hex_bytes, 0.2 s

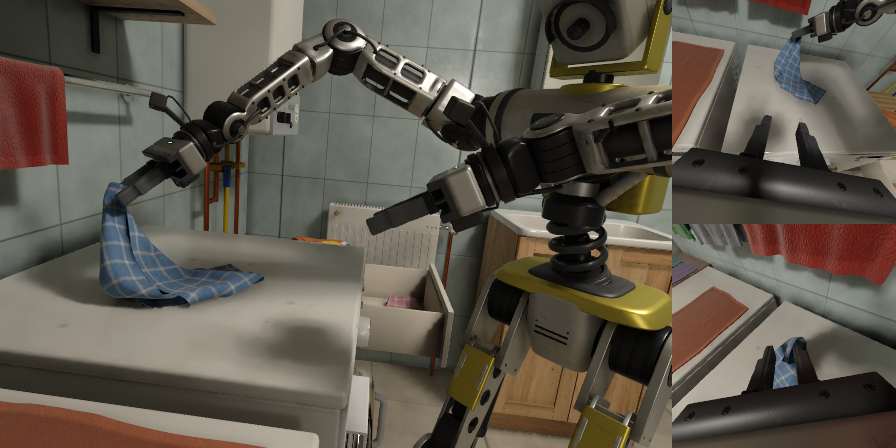R -318 119 631, -61 57 -55, -67 -1 74, 25. L 65 104 507, -83 50 25, 29 0 96, 35. Base. Camera 1120, 2 22 98, 100 -8 0

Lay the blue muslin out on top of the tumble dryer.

80980A7347F37A6816C5F800800800800800800AE4800800800
